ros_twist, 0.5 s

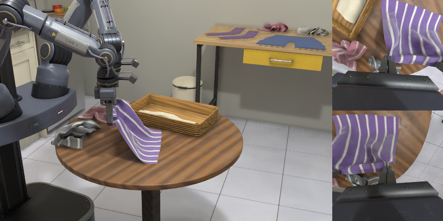R 516 -65 155, 0 0 -100, 50 -87 0, 2. L 435 80 154, 0 -1 -100, 53 -85 1, 2. Camera 1275 -1134 731, -42 82 -39, 89 45 0

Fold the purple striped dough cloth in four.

right_twist: {linear: {x: -0.036, y: -0.013, z: 0.073}, angular: {x: 0.00, y: 0.00, z: -0.28}}
right_gripper: {position: 0.005}
left_twist: {linear: {x: 0.003, y: 0.007, z: 0.077}, angular: {x: 0.01, y: 0.00, z: -0.31}}
left_gripper: {position: 0.000}
